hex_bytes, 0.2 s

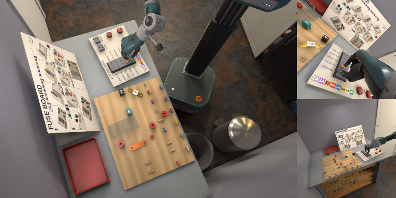R -8 971 527, -5 100 -2, -91 -5 -41, 6, tips 15 32 124, 15 62 125, 6 44 75, -10 40 66, -21 39 60. Base. Camera 1045, 8 95 31, 100 -8 0

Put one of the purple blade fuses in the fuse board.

80580A785800800800F22800800800800800800800800800800800800800800800800800800
